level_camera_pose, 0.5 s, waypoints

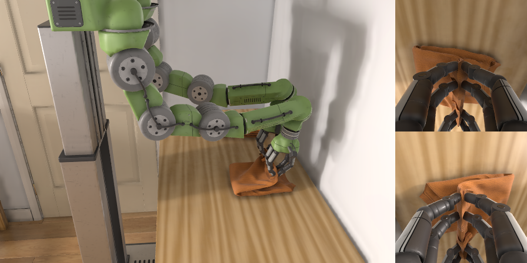R 284 684 1004, -19 98 5, -98 -18 -9, 2, tips 19 -6 147, 18 12 146, -18 9 147, -18 -9 147. L 274 683 1131, -17 98 -8, 98 18 9, 1, tips 18 6 146, 18 -11 146, -18 -11 146, -18 7 146. Base. Camera 1554, 0 46 89, 100 0 0
R571671501481598505402482491002t500500500i500500500m500500500r500500500 L568671533483598492598518509001t500500500i500500500m500500500r500500500 B500500500

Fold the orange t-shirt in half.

R577679501476597504403476492000t500530480i500460473m500458470r500542469 L574679533477597492597524508000t500472482i500541472m500539474r500460471
